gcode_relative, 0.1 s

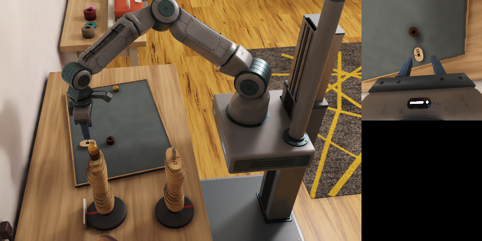R 642 83 96, 0 1 -100, 4 100 1, 51. Base. Camera 438 1070 1014, -9 -73 -67, -99 11 1

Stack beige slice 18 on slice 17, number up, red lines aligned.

G91 G1 X2.0 Y-2.1 Z-8.9 A0.0 B-0.1 C0.5 S50.6
